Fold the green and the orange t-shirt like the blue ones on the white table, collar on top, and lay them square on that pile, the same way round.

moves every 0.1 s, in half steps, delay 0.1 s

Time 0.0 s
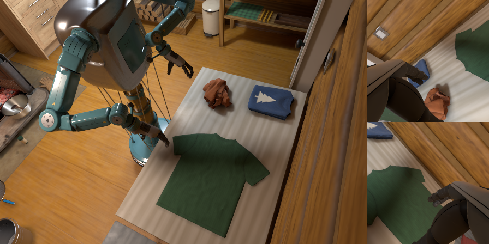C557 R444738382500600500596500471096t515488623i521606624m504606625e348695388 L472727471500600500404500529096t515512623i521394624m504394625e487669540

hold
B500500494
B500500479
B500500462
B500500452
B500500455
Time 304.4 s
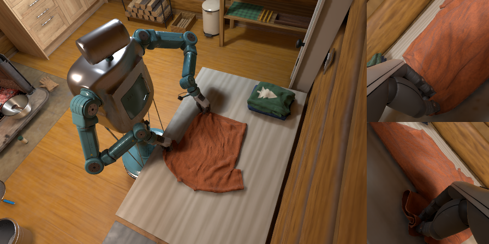C557 R446804405500600500598500481000t514536625i521549625m504549625e359772374 L499804465500600499416501555002t515467626i522449626m504451626e482741551

Lt505461483i497522489m501509494
Lt506459479i497525487m501512493
Rt506539480
Lt505460479
hold
R505498497501500502500 L502502500501500502500t505460479
R507490496501500504500 L502500500
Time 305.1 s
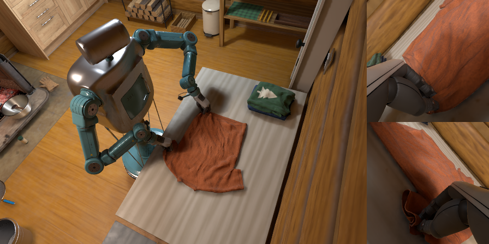C557 R446804405500600500598500481000t514538625i522549625m504549624e359772374 L499804465500600499416500555000t515463625i521449626m503449625e482741551

R512478493503500505500 L504494499503498505500
R515468489502500507500 L505488497505498505500
R520466486504502509500 L507486496504500507500
R524466485504502509500 L507486496504500507500
R527468482504502509500 L507486498504500507500
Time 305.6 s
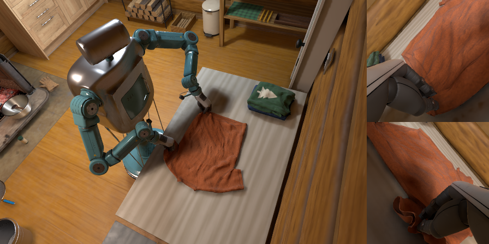C557 R449798403495600503598506481000t514538625i522549625m504549624e367772373 L500802464495600502416495554000t514463625i522449626m503449625e484739549

R529472480504502509500 L507488498504500507500
R532474479504502509500 L509490496504500509500
R534474479504502509500 L512490495504500509500
R536476478504504509500 L511492497504500509500
R539478476504504509500 L509492496504500509500
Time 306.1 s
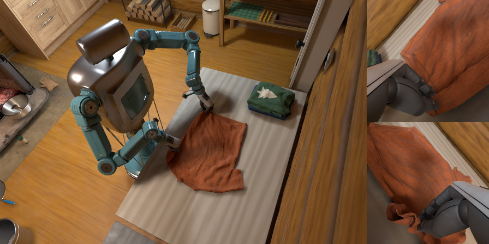C557 R457790398485599507597516479000t514538625i522549625m504549624e379770371 L502799463487599507417486554000t514463625i522449626m503449625e486737547

R539482474502504509500 L509494496504500509500
R539486476502504507500 L512496495504500507500
R539494476504504509500 L512498495504500507500
R539500476504504509500 L512498495504500509500
R539504476502502509500 L512500495504500509500
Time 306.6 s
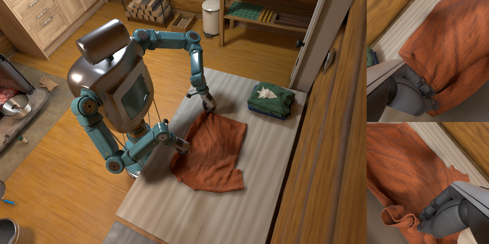C557 R467786392477597511594525477000t514538625i522549625m504549624e392766371 L505798462479597510418477553000t514463625i522449626m503449625e488736544

R541508477502502509500 L512500495504500509500
R541512475504504509500 L514500495504500509500
R541516477504504509500 L514498493504500509500
R539518476502504509500 L512500493506500510500
R538520478502504507500 L512500493506500510500
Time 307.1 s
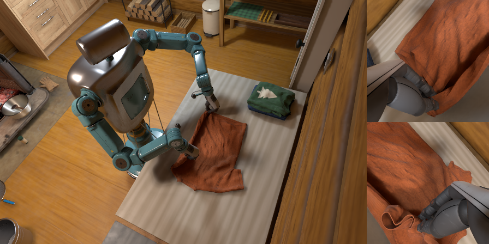C557 R476789386470594514591533475000t514538625i522549625m504549624e402761372 L507797461472595513420469552000t514463625i522449626m503449625e489735540

R536522478502504507500 L514502493504500507500
R533524481502502509500 L514502495504500507500
R528524484502502509500 L511504497504500507500
R524524485502502507500 L509506496502500507500
R519520488 L507506496501500504500
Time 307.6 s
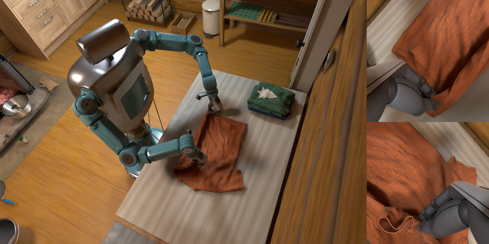C557 R486795381462591518587542474000t514538625i522549625m504549624e411756375 L511798460464592518423460550000t514463625i522449626m503449625e491734534

R512516493501502502500 L505504497501500504500
R505510497 L502502499
R502502499500500500500
hold
R500500500
